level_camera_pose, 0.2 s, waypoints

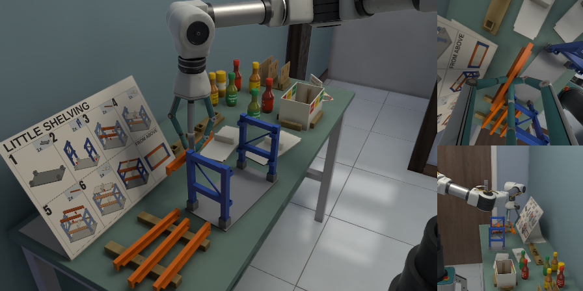R -64 517 782, -4 100 0, 86 3 -51, 6, tips 0 -13 200, 6 6 198, -5 6 198. Base. Camera 636, 0 55 84, 100 0 0
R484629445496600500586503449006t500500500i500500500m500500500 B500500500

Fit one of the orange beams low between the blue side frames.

R494628447497600502581503442000t500511496i493493497m508492496
